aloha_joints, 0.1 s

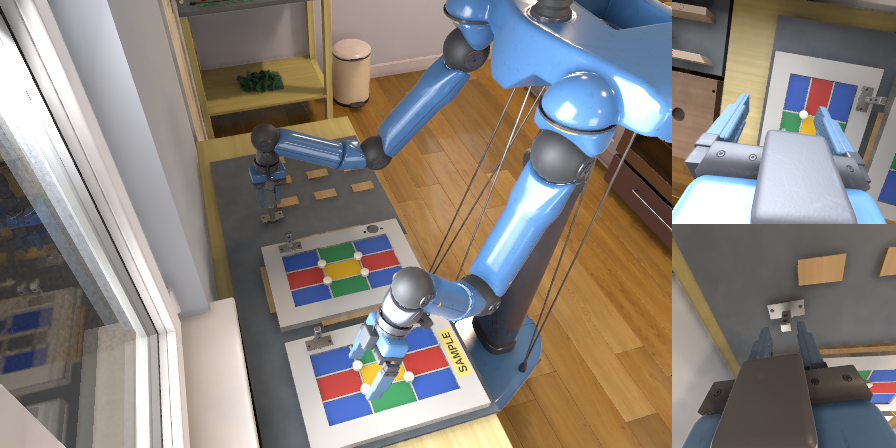R joints 4 31 84 0 -112 81, 614 -253 101, 5 0 -100, -99 -8 -5, 37. L joints 22 18 122 0 -113 -22, 527 398 201, 42 17 -89, 4 -99 -17, 94. Torso joints 670. Base. Camera 701 870 1152, -17 -67 -72, -96 26 -1
[0.392, 0.317, 2.126, 0.008, -1.968, -0.388, 1.00, 0.070, 0.546, 1.464, 0.001, -1.956, 1.417, 0.40, 0.670, 0.000, 0.000, 0.000]

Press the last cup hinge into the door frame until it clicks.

[0.391, 0.317, 2.126, 0.007, -1.969, -0.388, 1.00, 0.069, 0.539, 1.391, 0.000, -1.902, 1.422, 0.40, 0.669, 0.000, 0.000, 0.000]
